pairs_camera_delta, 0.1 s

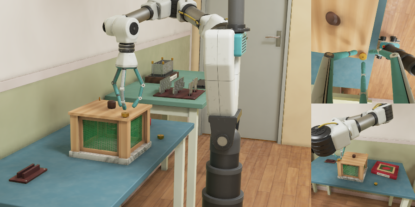R -111 7 1828, -2 97 22, 75 16 -64, 44, tips 0 -28 199, 25 14 199, -24 15 199. Base. Camera 1407, 2 -97 -22

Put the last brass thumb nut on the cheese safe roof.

position x=+23 y=-23 z=+50 rotation rx=+0.1 ry=-8.6 rz=-2.0 grip=+4 thumb thumb_x=+0 thumb_y=-2 thumb_z=+0 index index_x=+1 index_y=+1 index_z=+0 middle middle_x=-2 middle_y=+1 middle_z=+0 | base forward=+0 left=+0 turn_left=+0.0
